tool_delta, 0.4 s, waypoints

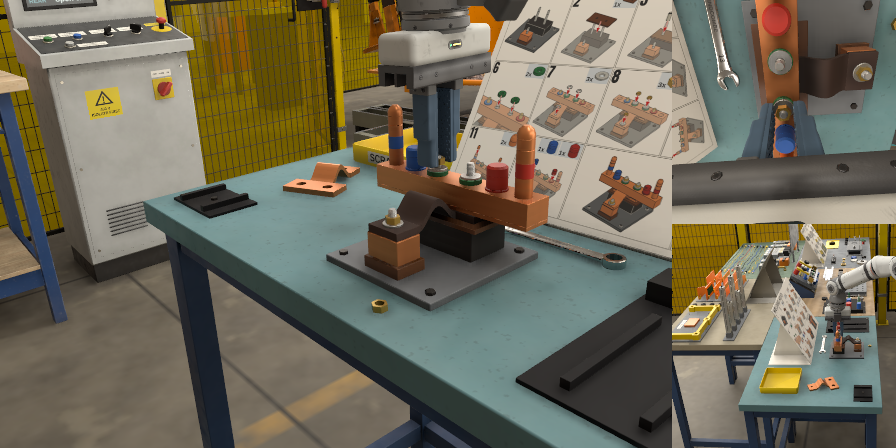R 93 167 612, 1 100 0, -77 0 -63, 17. Base. Camera 1120, -2 36 93, 100 6 0

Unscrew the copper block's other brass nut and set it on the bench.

R499500500500500612500 B500500500
